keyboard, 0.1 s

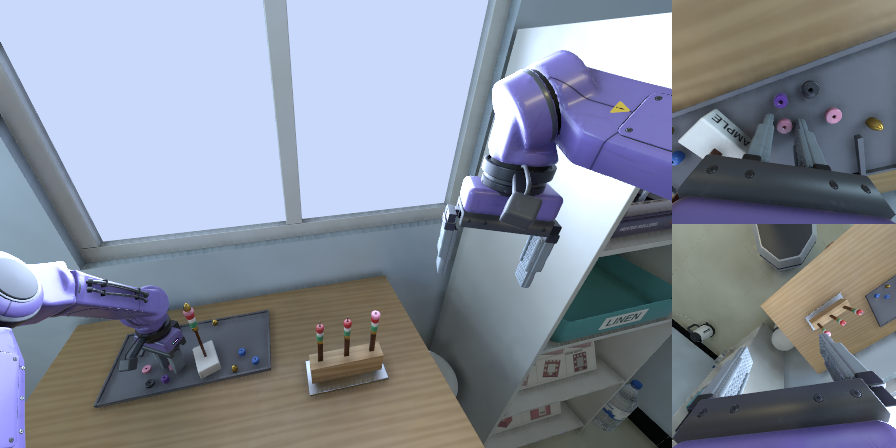R 202 249 301, 0 100 0, -97 0 25, 94. L -421 678 436, 0 100 0, -96 0 28, 30. Base. Camera 698, 0 51 86, 100 0 0

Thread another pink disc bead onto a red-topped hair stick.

L> r1 x30
